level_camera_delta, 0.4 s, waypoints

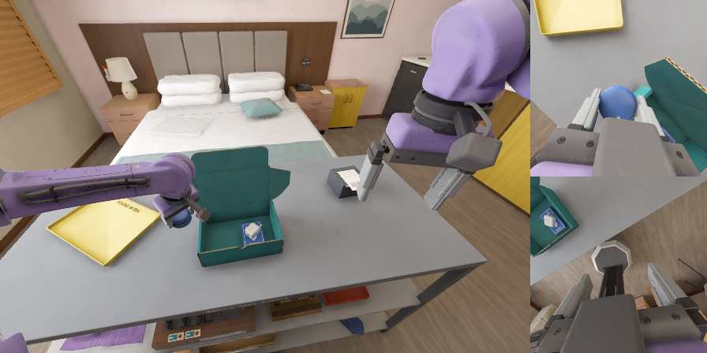R 210 227 228, 0 100 0, 98 0 -18, 94. L -246 459 375, -27 93 24, 67 0 74, 57. Base. Camera 1422, 0 64 77, 100 0 0

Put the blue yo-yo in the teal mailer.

R500500500500500500500 L609512519499484498498 B500500500
